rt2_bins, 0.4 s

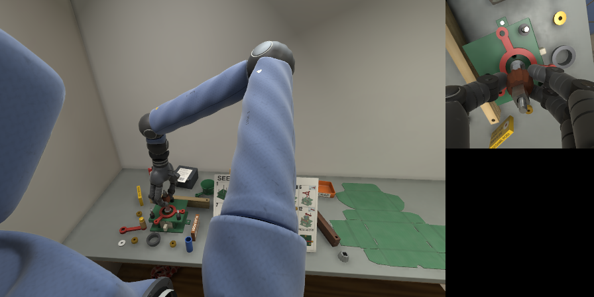R 621 133 147, -5 1 -100, -95 31 5, 24, tips 0 -26 176, 15 19 177, -15 20 177. Base. Camera 11 -240 798, 84 16 -51, 19 -98 -1

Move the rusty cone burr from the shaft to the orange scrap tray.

0 128 128 129 130 134 128 240 128 128 128 128 128 128 128 128 128 128 128 128
